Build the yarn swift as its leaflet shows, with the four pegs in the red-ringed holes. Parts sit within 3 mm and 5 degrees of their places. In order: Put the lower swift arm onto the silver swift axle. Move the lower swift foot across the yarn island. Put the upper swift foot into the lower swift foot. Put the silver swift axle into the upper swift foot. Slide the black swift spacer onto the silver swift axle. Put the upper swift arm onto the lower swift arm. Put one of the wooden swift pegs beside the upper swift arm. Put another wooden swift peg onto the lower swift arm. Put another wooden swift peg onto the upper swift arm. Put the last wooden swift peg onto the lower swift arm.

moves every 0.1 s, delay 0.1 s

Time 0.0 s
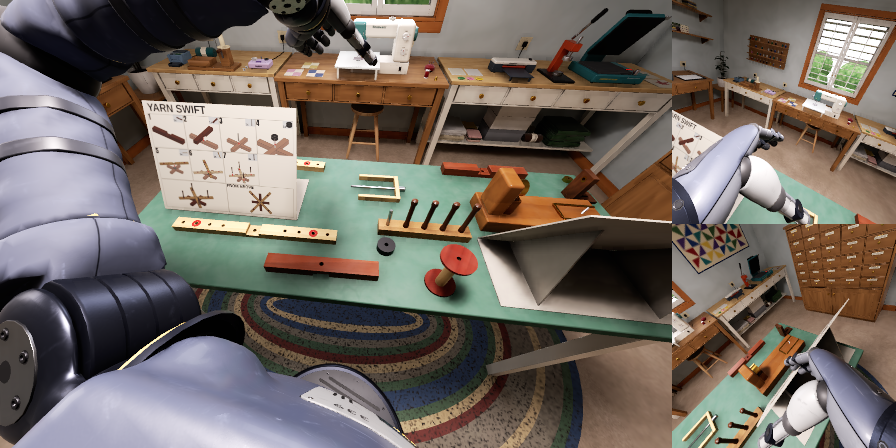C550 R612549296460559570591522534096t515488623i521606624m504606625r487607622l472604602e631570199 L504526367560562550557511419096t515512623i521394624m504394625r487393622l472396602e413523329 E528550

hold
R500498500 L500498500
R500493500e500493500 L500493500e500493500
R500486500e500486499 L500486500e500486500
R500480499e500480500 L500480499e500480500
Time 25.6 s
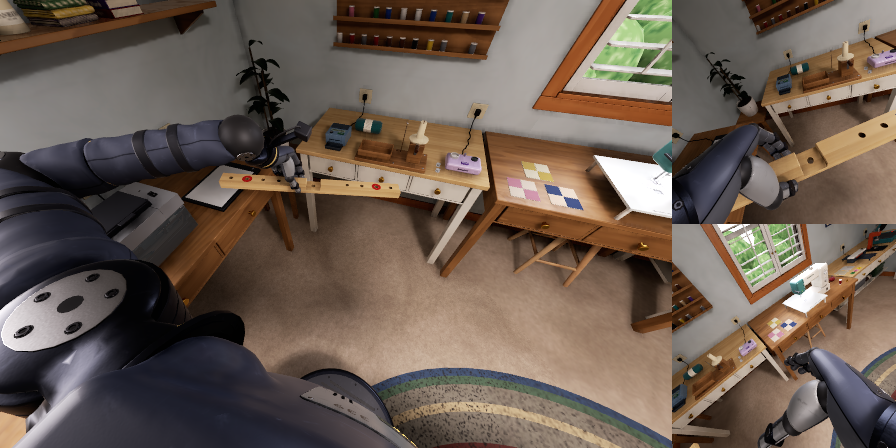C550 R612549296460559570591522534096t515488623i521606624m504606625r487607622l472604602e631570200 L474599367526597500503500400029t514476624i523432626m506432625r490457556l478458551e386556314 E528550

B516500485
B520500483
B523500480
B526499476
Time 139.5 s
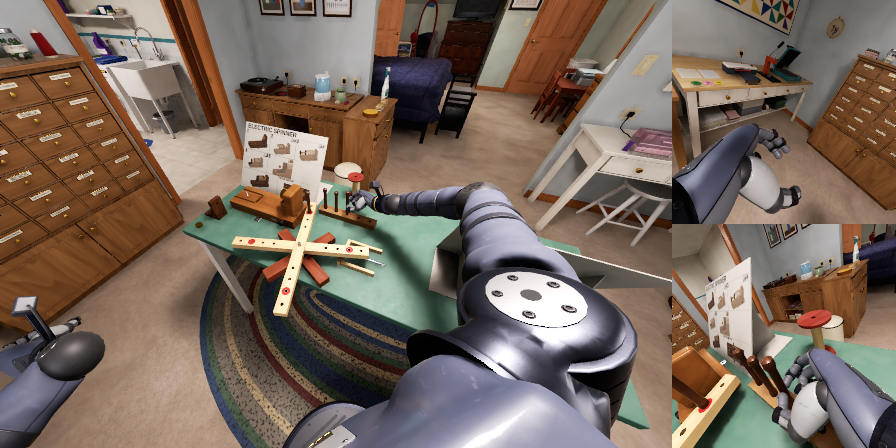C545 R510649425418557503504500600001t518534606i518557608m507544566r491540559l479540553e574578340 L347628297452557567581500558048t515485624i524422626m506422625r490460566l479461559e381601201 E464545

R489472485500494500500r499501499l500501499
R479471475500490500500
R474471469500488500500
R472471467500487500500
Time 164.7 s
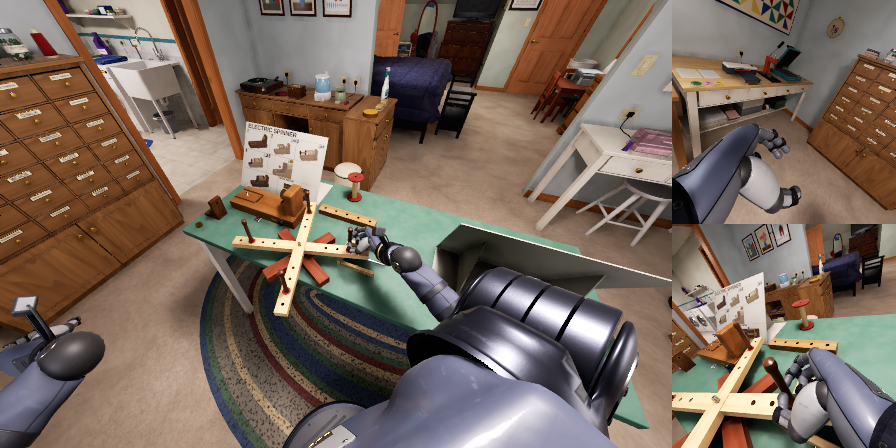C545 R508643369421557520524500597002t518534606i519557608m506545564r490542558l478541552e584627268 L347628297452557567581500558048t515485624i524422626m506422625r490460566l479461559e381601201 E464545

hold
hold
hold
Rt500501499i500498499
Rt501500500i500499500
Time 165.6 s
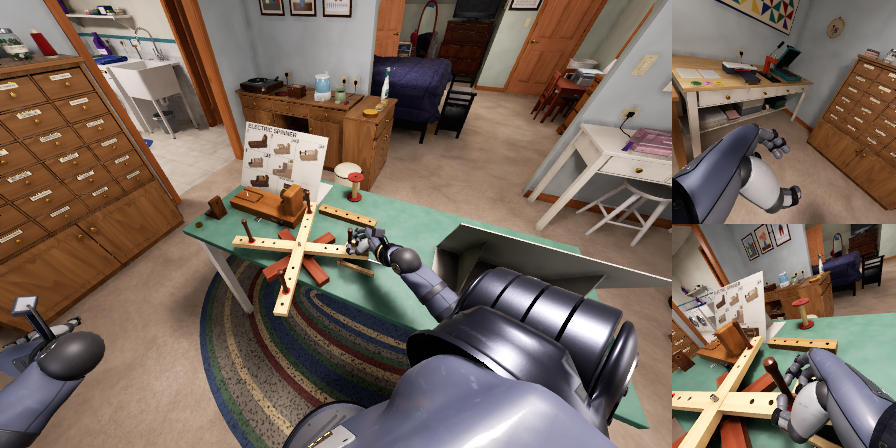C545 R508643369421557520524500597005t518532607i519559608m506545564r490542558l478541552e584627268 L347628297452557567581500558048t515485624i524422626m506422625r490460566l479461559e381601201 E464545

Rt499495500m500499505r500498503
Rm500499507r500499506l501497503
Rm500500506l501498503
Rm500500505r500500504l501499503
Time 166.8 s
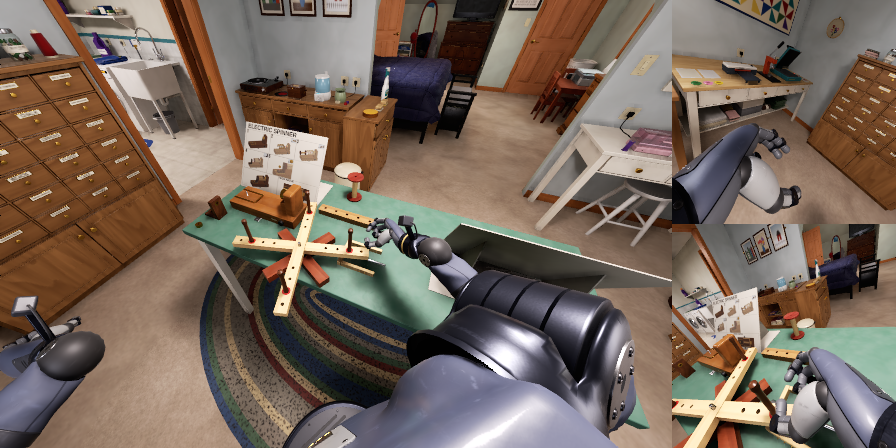C545 R523629366421558520524500597014t517526607i518568608m506543574r490540566l479539560e597617266 L347628297452557567581500558048t515485624i524422626m506422625r490460566l479461559e381601201 E464545

R521469497e517481499
R514477498
R508486499
R505493500
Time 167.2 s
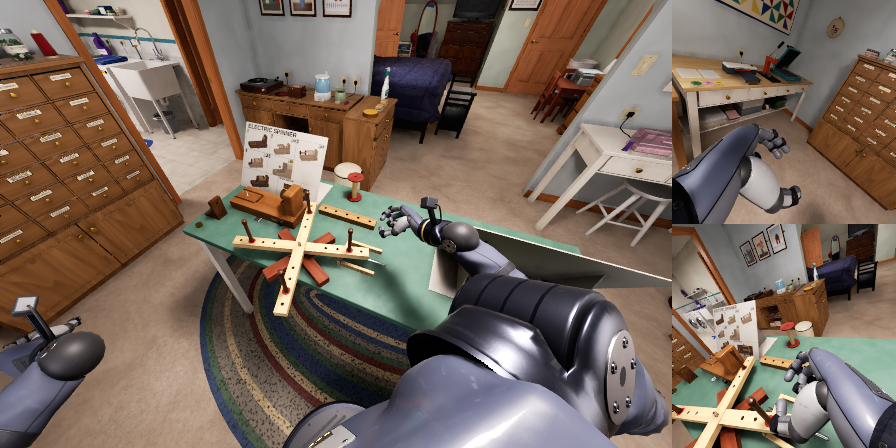C545 R531617365421558520524501597014t517526607i518568608m506543574r490540566l479539560e605609266 L347628297452557567581500558048t515485624i524422626m506422625r490460566l479461559e381601201 E464545

hold
hold
R500500500
hold
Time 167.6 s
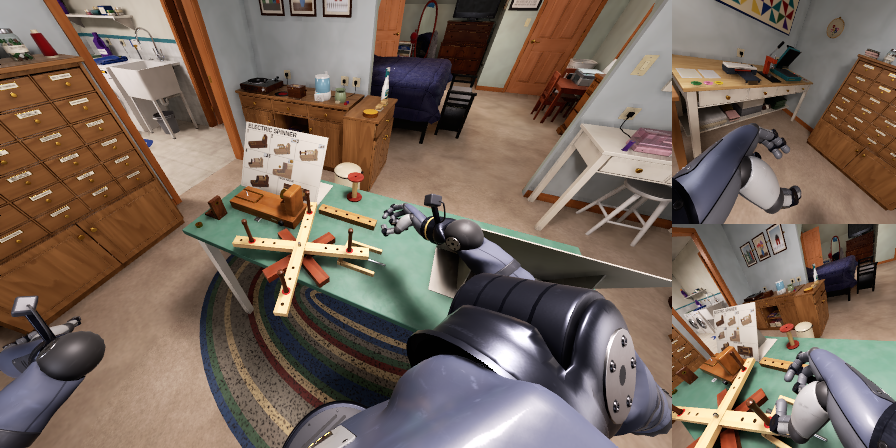C545 R532616365421558520524501597014t517526607i518568608m506543574r490540566l479539560e606607265 L347628297452557567581500558048t515485624i524422626m506422625r490460566l479461559e381601201 E464545

hold
hold
hold
hold
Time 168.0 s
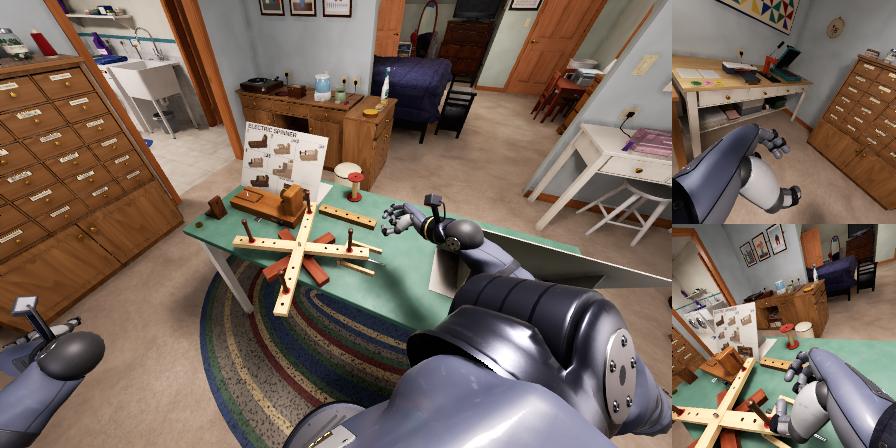C545 R532616365421558520524501597014t517526607i518568608m506543574r490540566l479539560e606607265 L347628297452557567581500558048t515485624i524422626m506422625r490460566l479461559e381601201 E464545

hold
hold
hold
hold
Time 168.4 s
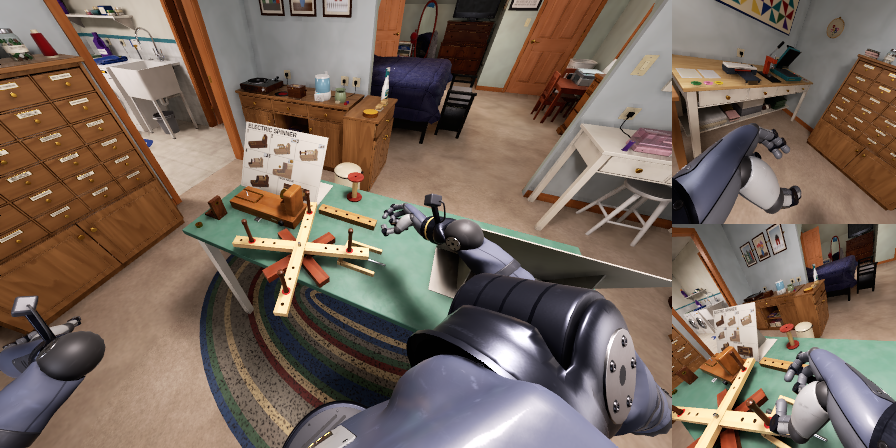C545 R532616365421558520524501597014t517526607i518568608m506543574r490540566l479539560e606607265 L347628297452557567581500558048t515485624i524422626m506422625r490460566l479461559e381601201 E464545

done
